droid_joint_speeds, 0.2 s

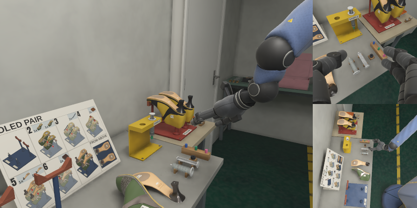R joints 128 8 -133 127 -39 -41 -88, 745 87 1090, 74 28 -62, 32 -95 -5, 78, tips 0 -51 177, 15 50 178, -15 50 178. Torso joints 729. Base. Camera -11 377 1380, 95 -12 -28, -12 -99 2

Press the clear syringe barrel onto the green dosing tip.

[-0.37, 0.33, -0.19, -0.10, 1.13, -0.10, -1.68, 0.47, 0.000, 0.000, 0.000, 0.000, 0.000, 0.000, 0.000, 0.000, 0.000, 0.005, 0.000, 0.000, 0.00]
